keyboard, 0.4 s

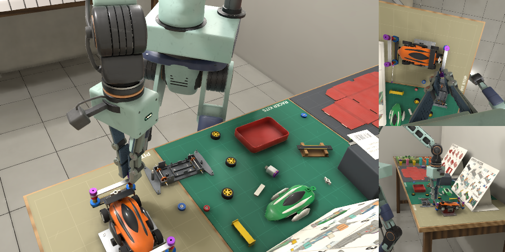R -83 477 434, 0 100 0, -84 0 54, 13. Base. Camera 576, 4 64 77, 100 -6 0

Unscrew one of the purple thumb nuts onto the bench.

> a1 r2 q2 x13
